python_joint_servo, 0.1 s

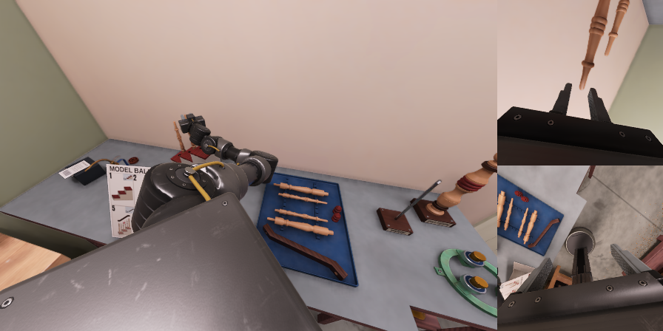R joints 139 14 -102 99 -84 47 173, 444 -106 566, 0 0 -100, 0 -100 0, 110. L joints 57 22 103 98 -14 -29 124, 216 917 374, -1 100 0, -100 -1 1, 32. Torso joints 938. Base. Head 60 42. Camera 92 74 758, 37 64 -67, 87 -50 0
right.servo_j([2.430, 0.249, -1.779, 1.735, -1.465, 0.823, 3.012])
right.gripper.move(0.110)
left.servo_j([1.001, 0.384, 1.803, 1.710, -0.239, -0.511, 2.167])
left.gripper.move(0.032)
torso.move(0.938)
base.move(0.000, 0.000, 0.000)
head.move(1.048, 0.739)

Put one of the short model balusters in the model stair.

right.servo_j([2.430, 0.248, -1.778, 1.735, -1.465, 0.823, 3.013])
left.servo_j([1.010, 0.318, 1.763, 1.846, -0.227, -0.685, 2.135])
